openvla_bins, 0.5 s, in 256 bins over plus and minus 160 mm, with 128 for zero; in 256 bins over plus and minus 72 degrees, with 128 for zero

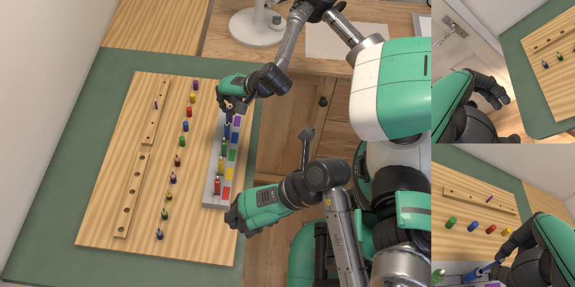R 32 -90 1278, -6 54 84, -78 -55 29, 0, tips 16 37 124, 17 55 126, 7 44 67, -10 42 59, -21 40 54. L 76 152 938, 1 59 80, 100 0 -1, 42, tips 15 -18 124, 23 -75 125, 6 -75 125, -10 -40 66, -21 -39 59. Base. Camera 1121, 0 -60 -80

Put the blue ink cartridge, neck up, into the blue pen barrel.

128 130 130 128 128 128 1 128 128 128 128 128 128 128 128 128 128 128 128 128 128 128 128 128 128 128 128 128 111 128 128 128 128 128 128 128 128 128 128 128 128 128 128 128 128 128 128
